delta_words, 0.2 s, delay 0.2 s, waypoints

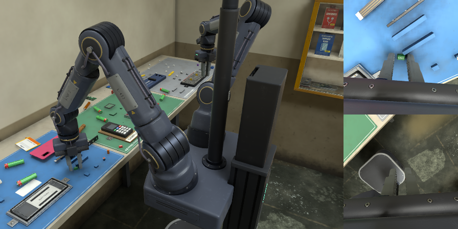R 173 511 1330, 0 100 0, 89 0 46, 15. L -347 667 799, 0 100 0, 92 0 39, 23. Base. Camera 1535, 0 49 87, 100 -1 0

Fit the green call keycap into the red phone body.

R right 0 L right 0 ccw 1 close 11
